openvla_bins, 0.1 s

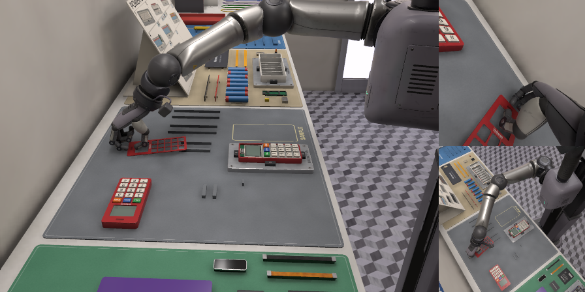R -200 10 933, 6 87 50, -99 10 -5, 5, tips 15 26 90, 15 51 91, 6 37 60, -8 34 54. Base. Camera 473, -1 -87 -50

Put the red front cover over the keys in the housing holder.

130 121 124 128 128 128 0 128 128 128 128 128 128 128 128 127 128 128 128 128 128 128
